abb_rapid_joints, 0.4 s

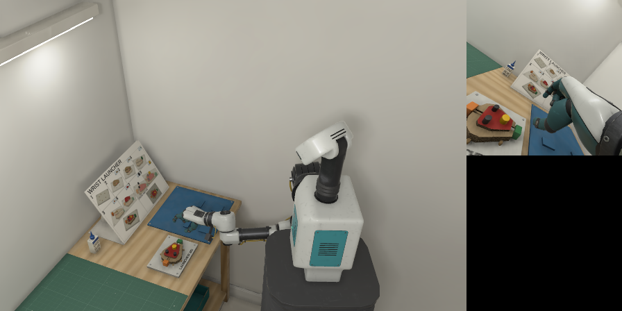R joints -10 15 95 -49 -24 67, 483 -355 126, 57 -22 -79, 74 -28 61, 32, tips 15 14 125, 16 79 125, 7 44 74, -10 40 66, -21 39 60. Torso joints 453. Base. Camera 251 935 1450, 1 -80 -59, -100 -2 1
MoveAbsJ [-9.7,14.7,94.7,-48.9,-24.0,66.8], vmax, fine, tool0;
g_MoveTo 32.1;
Set_thumb [15.2,14.4,124.8];
Set_index [15.5,79.4,125.4];
Set_middle [6.6,43.7,73.6];
Set_ring [-9.9,39.9,65.7];
Set_little [-21.1,39.4,59.8];
Set_torso [452.8];
Set_base [0.0,0.0,0.0];

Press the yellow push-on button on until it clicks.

MoveAbsJ [-10.9,16.8,93.0,-59.8,-21.7,80.1], vmax, fine, tool0;
g_MoveTo 32.3;
Set_thumb [15.3,14.2,124.8];
Set_middle [6.6,43.8,73.9];
Set_ring [-10.0,39.9,65.6];
Set_little [-21.7,39.4,59.4];
Set_base [0.0,0.1,0.0];
